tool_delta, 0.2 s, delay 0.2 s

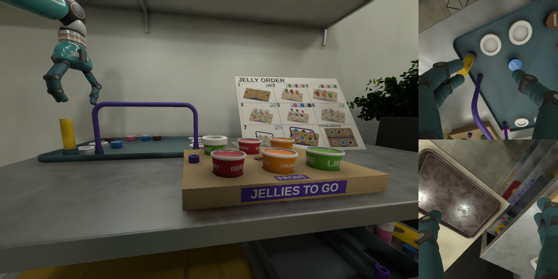R 371 -120 1, 0 100 0, -73 0 68, 126, tips 0 -75 146, 12 74 147, -12 74 147. L -394 -48 467, 0 100 -4, 30 4 95, 67, tips 0 43 146, 12 -41 146, -12 -41 147. Base. Head 43 9. Camera 121, 0 16 99, 100 0 0

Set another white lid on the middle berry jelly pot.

R500500500 L511505591496501506501t500500500i500501500m500499500 B500500500
